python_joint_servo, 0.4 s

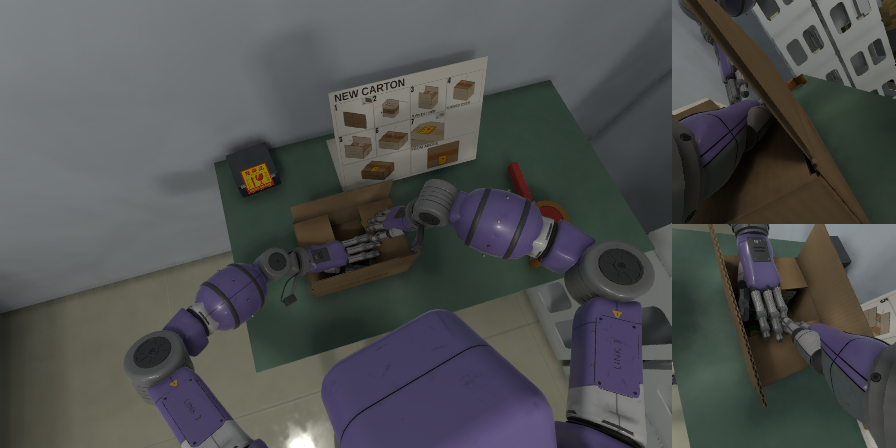R joints 110 28 -100 89 86 -68 8, 498 -65 135, -26 -35 -90, 54 72 -44, 31, tips 56 104 75, 27 144 97, 5 155 100, -18 145 98. L joints 80 51 -90 91 138 -27 -84, 473 83 48, 10 -37 -92, -25 89 -39, 30, tips 55 -104 74, 27 -144 97, 4 -154 101, -17 -145 97. Torso joints 464. Base. Camera 234 121 987, 35 -2 -94, -5 -100 0
right.servo_j([1.912, 0.488, -1.746, 1.545, 1.508, -1.182, 0.138])
right.gripper.move(0.031)
right.move_thumb(0.056, 0.104, 0.075)
right.move_index(0.027, 0.144, 0.097)
right.move_middle(0.005, 0.155, 0.100)
right.move_ring(-0.018, 0.145, 0.098)
left.servo_j([1.397, 0.886, -1.575, 1.587, 2.414, -0.470, -1.465])
left.gripper.move(0.030)
left.move_thumb(0.055, -0.104, 0.074)
left.move_index(0.027, -0.144, 0.097)
left.move_middle(0.004, -0.154, 0.101)
left.move_ring(-0.017, -0.145, 0.097)
torso.move(0.464)
base.move(0.000, 0.000, 0.000)

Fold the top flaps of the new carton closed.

right.servo_j([1.988, 0.634, -1.673, 1.760, 1.447, -1.112, 0.352])
right.gripper.move(0.029)
right.move_index(0.027, 0.143, 0.097)
right.move_middle(0.005, 0.154, 0.102)
right.move_ring(-0.018, 0.144, 0.098)
left.servo_j([1.359, 0.876, -1.545, 1.569, 2.431, -0.466, -1.503])
left.move_thumb(0.056, -0.104, 0.074)
left.move_index(0.027, -0.144, 0.096)
left.move_middle(0.005, -0.153, 0.103)
left.move_ring(-0.017, -0.145, 0.098)
